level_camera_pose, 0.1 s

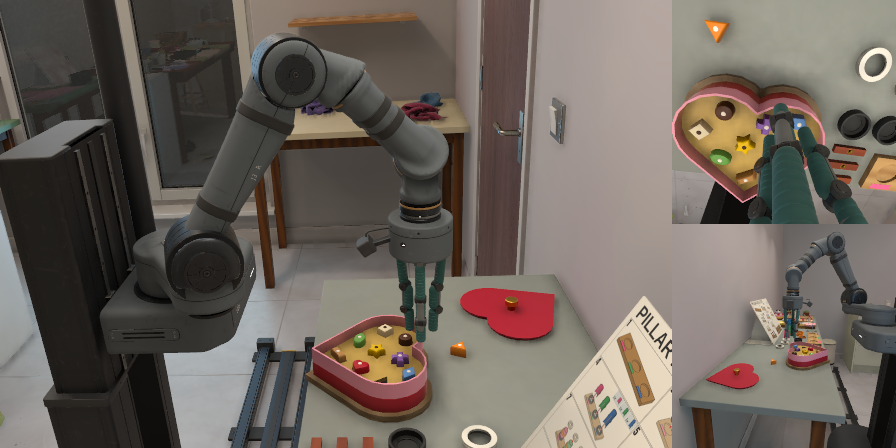R 109 570 922, 0 100 0, 78 0 -62, 29. Base. Camera 696, -2 38 92, 100 6 0
R527643481500600500578500438029 B500500500

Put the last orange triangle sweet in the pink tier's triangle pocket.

R536646490500600501571501429029
